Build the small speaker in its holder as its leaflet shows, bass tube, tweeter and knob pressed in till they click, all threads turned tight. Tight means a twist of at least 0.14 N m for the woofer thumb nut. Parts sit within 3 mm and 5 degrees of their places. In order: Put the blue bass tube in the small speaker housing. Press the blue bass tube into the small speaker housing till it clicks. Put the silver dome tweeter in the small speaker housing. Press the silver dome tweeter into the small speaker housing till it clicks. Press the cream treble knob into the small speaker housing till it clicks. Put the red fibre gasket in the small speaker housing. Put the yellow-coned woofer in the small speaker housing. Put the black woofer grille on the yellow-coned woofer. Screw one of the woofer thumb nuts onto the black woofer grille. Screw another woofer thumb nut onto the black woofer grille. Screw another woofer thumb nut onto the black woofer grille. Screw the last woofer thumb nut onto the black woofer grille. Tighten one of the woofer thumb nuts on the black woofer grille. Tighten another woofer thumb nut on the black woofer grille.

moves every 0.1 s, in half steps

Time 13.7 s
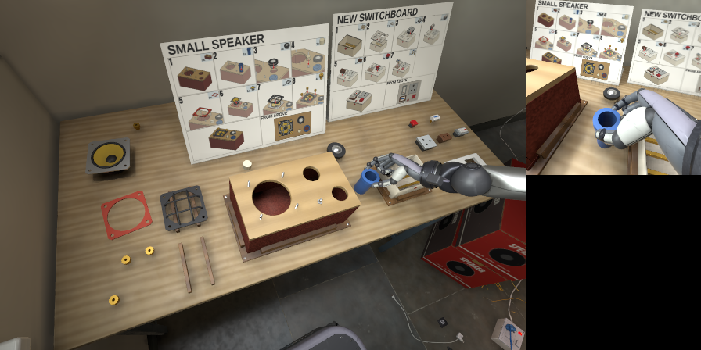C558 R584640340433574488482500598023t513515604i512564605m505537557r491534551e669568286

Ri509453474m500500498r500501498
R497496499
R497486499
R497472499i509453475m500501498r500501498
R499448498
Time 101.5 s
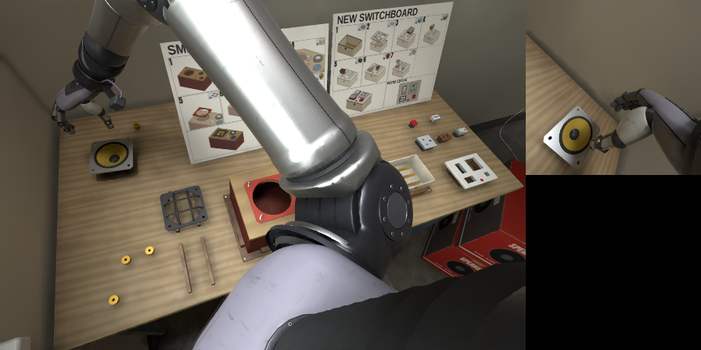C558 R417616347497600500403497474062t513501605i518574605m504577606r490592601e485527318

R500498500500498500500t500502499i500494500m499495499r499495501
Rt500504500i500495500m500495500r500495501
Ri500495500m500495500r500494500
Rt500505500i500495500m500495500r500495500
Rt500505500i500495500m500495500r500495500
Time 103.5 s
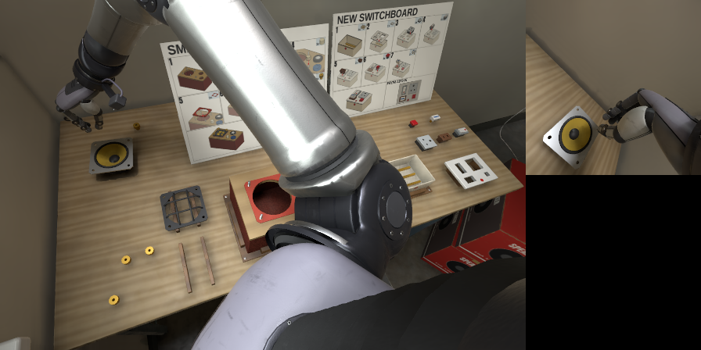C558 R417616347497600500404497473007t513525605i517543606m503545606r490560602e485528318

Rt500505500r500495500
Rt500505500i500501500m500499500r500493500
R506510498t500495500i500516501m500514500r500499500
R515528499t500485500i500522501m500522500r500509500
R520556501500502500500t500477500i500529500m500528500r500519500
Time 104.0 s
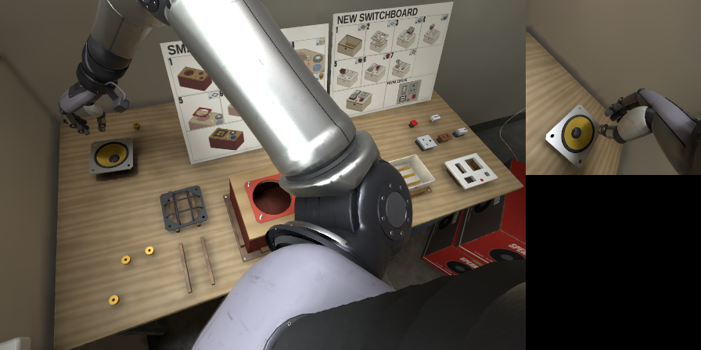C558 R419619347497600500404497473026t513520605i517557606m503559606r490561602e485528319

R516582503t500474500i500529499m500526500r500519501
R511590500500504500500t500473498i500526498m500525500r500526500
R506582500t500474494i500527493m500523496r500522497
R504558499t500476490i500526487m500527488r500525490
Rt500482489
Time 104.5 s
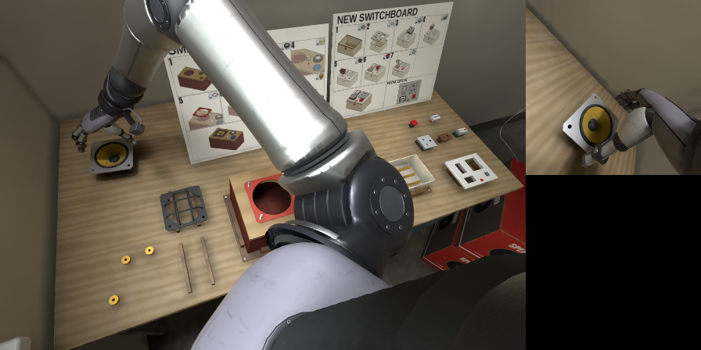C558 R420635348497600499403497475081t513480599i517600598m503599599r489598597e485537326

R501512497500500500500
Rr500507495
hold
Rr500503498
hold
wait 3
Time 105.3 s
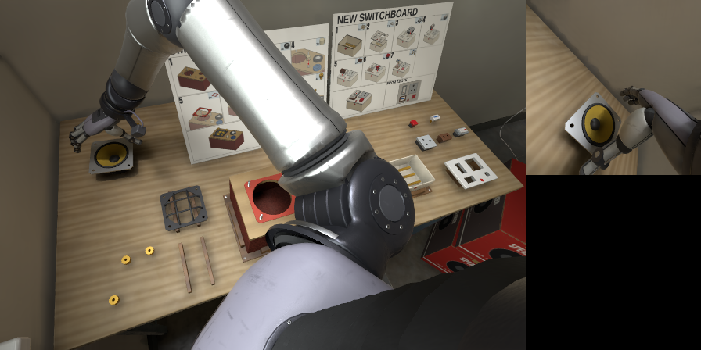C558 R420636348497600499403497475081t513473592i517606593m503606594r489607591e485539327

R496514495e490512495
R492530495
R492546495
R492552496
R495546498
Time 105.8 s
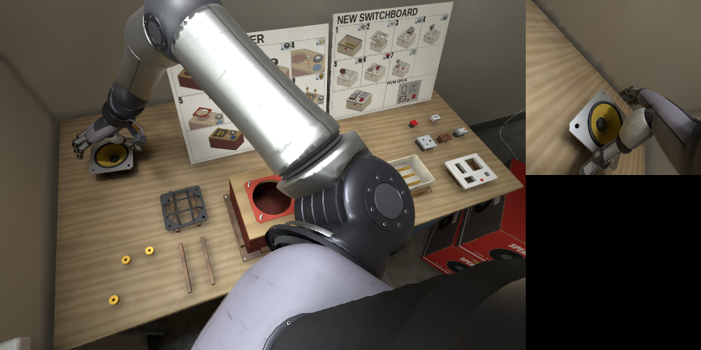C558 R419643347498600499403497475081t513473592i517606593m503606594r489607591e483544327

R499536498
R499520498
hold
hold
R501500497
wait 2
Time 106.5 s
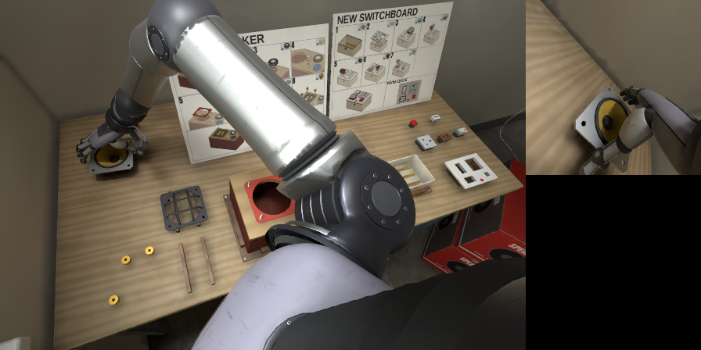C558 R419647347497600499403497475081t513473592i517606593m503606594r489607591e482548328

hold
Rt500503502i500496503m500496503r500496503
Rt500504503i500495504m500495504r500495504
Rm500495504r500495504
Rt500503502i500495503m500495503r500495504
Ri500495503m500495503r500495504
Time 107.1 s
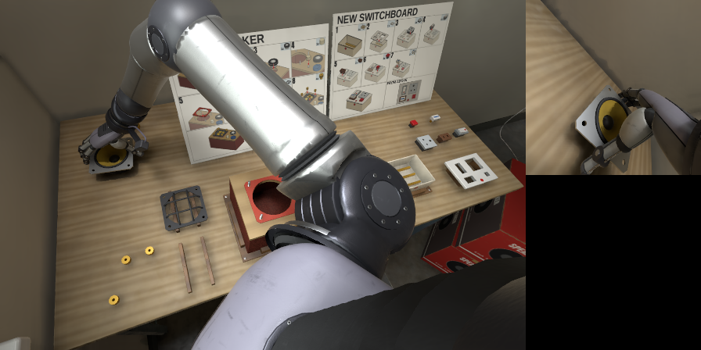C558 R419647347497600499403497475081t513476595i517601597m503601599r489601596e482548329

Rt500502501i500495503m500495503r500494504
Rt500502502i500501500m501500500r500493504
Rt500504503i500502499m500502499r500493504
Rt500504503r500498500
Rt500504502
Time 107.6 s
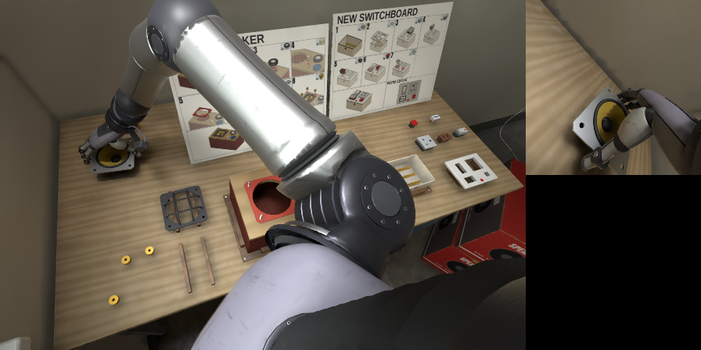C558 R419647347497600499403497475081t513481599i517600598m503599600r489595600e482548328

Rt500503502
Rt500503502
Rt500503502r500501500
Rt500509502i500493503m500496501r500499500
Rt500521504i500487505m500493502r500497501
Rt501530504i500483505m500490502r500495502
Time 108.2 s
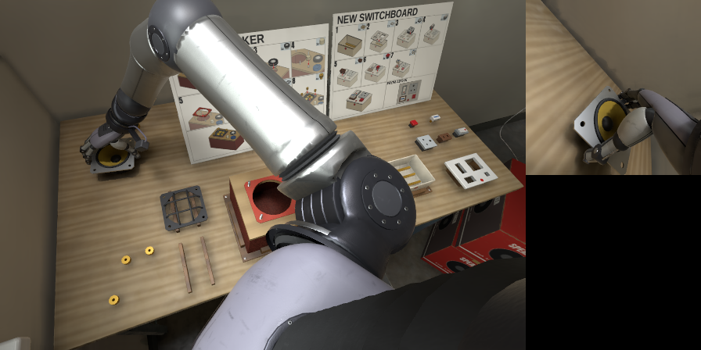C558 R419647347497600499403497475081t513488601i517597599m503596601r489596599e482548328

Ri500485505
Rt500526504r501495502
Rr501494502
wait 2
R499492496
R499484496
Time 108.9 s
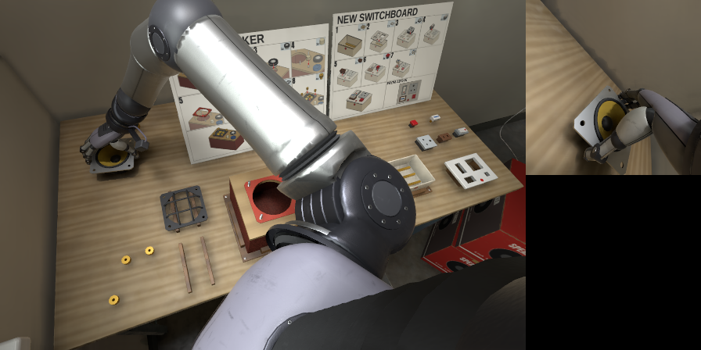C558 R419647347497600499403497475081t514489602i517596599m503595601r489595599e482548329

R499478496
R499474498
R501478497t498525503
R501484497
hold
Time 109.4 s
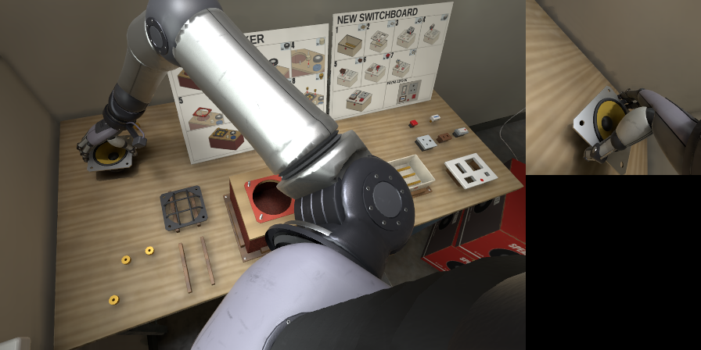C558 R419644347497600499403497475081t514489602i518596599m503595601r489595599e482546328

hold
hold
R501480497
R501464497
R501434497
